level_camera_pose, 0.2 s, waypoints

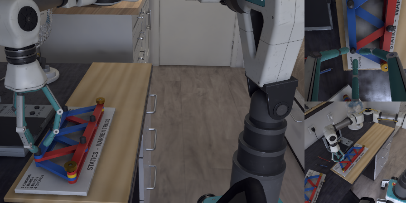R -267 424 641, 0 100 0, 81 0 -58, 27, tips 0 -24 202, 15 9 199, -15 9 199. Base. Camera 513, 0 44 90, 100 0 0
R433606410500600500581500442027t500500500i500500500m500500500 B500500500

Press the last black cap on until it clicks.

R432608411500600499581500442024t500505498m501500500
